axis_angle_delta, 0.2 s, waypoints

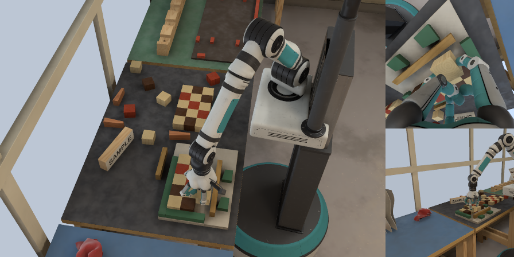R 295 454 100, 1 0 -100, 100 8 0, 39, tips 0 28 100, 31 -9 150, 16 22 109, -16 22 109, -31 -9 151. Base. Camera 96 1303 1467, 17 -63 -76, -97 -25 -1

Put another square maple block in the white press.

position: 0.1 0.0 -1.8; rotation: -0.11 0.05 0.99 0.5; gripper: 3.9; thumb: 0.0 0.0 0.0; index: -0.9 0.1 -0.3; middle: 0.0 0.0 0.0; ring: 0.0 0.0 0.0; little: 0.9 0.2 -0.2
base: 0.0 0.0 0.0
